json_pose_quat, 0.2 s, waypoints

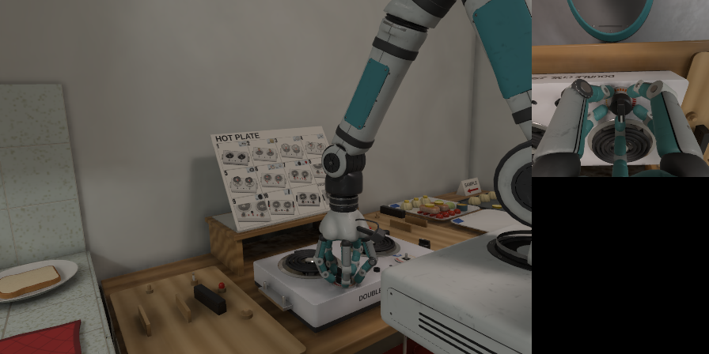R 403 68 90, 0 0 -100, 81 58 0, 42, tips 0 -29 146, 28 -9 146, 17 24 146, -17 23 146, -28 -9 146. Base. Camera -159 554 446, 87 -47 -18, -48 -87 -5
{"arm": {"position": [0.403, 0.068, 0.090], "rotation": [0.001, 0.457, 0.890, 0.002], "gripper": 0.042, "thumb": [0.000, -0.029, 0.146], "index": [0.028, -0.009, 0.146], "middle": [0.017, 0.024, 0.146], "ring": [-0.017, 0.023, 0.146], "little": [-0.028, -0.009, 0.146]}, "base": [0.000, 0.000, 0.000]}

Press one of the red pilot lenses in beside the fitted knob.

{"arm": {"position": [0.404, 0.069, 0.107], "gripper": 0.039, "thumb": [0.000, -0.027, 0.147], "index": [0.025, -0.008, 0.147], "middle": [0.016, 0.022, 0.147], "ring": [-0.016, 0.022, 0.147], "little": [-0.025, -0.008, 0.147]}}
